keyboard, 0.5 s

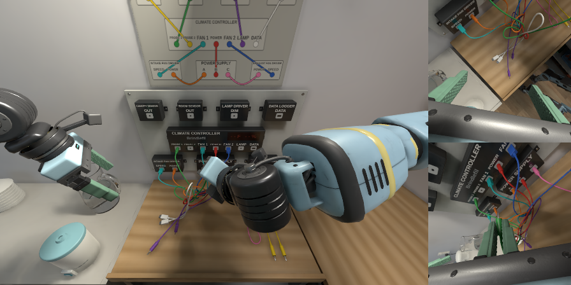R -11 292 283, -36 56 74, 74 66 -13, 10. L -268 278 251, 30 93 22, 58 0 -82, 109. Base. Head 0 34. Camera 579, 0 55 83, 100 0 0

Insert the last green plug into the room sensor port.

R> a28 r60 w67 i1 q7 j7 x10
